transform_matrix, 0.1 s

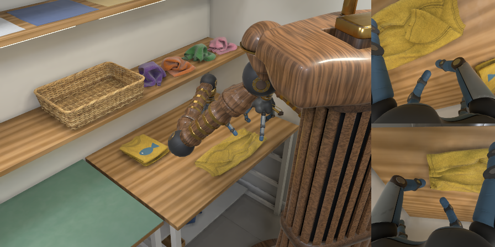R 613 -60 119, 28 5 -96, 27 95 13, 60, tips 0 -40 179, 145 0 158, 0 40 179, -146 0 157. L 598 226 129, 0 0 -100, -75 67 0, 24, tips 0 22 179, 146 0 158, 0 -21 179, -146 0 157. Base. Camera -841 788 1196, 80 -24 -55, -31 -95 -3
right matrix: -0.921 0.267 0.285 0.613 0.293 0.955 0.053 -0.060 -0.258 0.133 -0.957 0.119; gripper: 0.060; thumb: 0.000 -0.040 0.179; index: 0.145 0.000 0.158; middle: 0.000 0.040 0.179; ring: -0.146 0.000 0.157
left matrix: -0.665 -0.747 -0.003 0.598 -0.747 0.665 -0.003 0.226 0.004 0.000 -1.000 0.129; gripper: 0.024; thumb: 0.000 0.022 0.179; index: 0.146 0.000 0.158; middle: 0.000 -0.021 0.179; ring: -0.146 0.000 0.157
base: 0.000 0.000 0.000

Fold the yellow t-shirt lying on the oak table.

right matrix: -0.924 0.268 0.273 0.608 0.291 0.955 0.047 -0.063 -0.249 0.123 -0.961 0.114; thumb: 0.000 -0.039 0.179
left middle: 0.000 -0.022 0.179; ring: -0.146 0.000 0.158
